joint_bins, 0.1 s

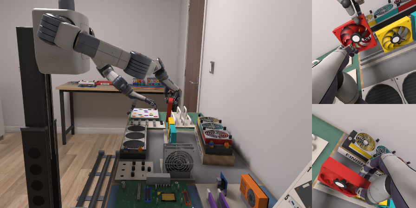R joints 69 -3 -87 74 37 -81 89, 567 137 1016, -8 9 -99, 99 -13 -9, 19, tips 15 29 124, 24 63 125, 6 63 125, -10 41 58, -21 41 53. L joints 16 55 -65 128 -10 -66 89, 407 175 934, 18 -14 -97, -98 -11 -16, 96, tips 15 35 107, 21 -128 108, 4 -130 109, -12 -130 105, -30 -122 87. Torso joints 860. Base. Camera 419 -1158 1299, 5 97 -22, 100 -4 3

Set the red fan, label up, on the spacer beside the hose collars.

126 132 135 130 134 128 132 11 128 128 128 128 128 128 128 128 128 127 129 128 128 129 127 126 129 134 131 124 128 138 255 128 128 128 128 128 128 128 128 128 128 128 128 128 128 128 128 128 128 128
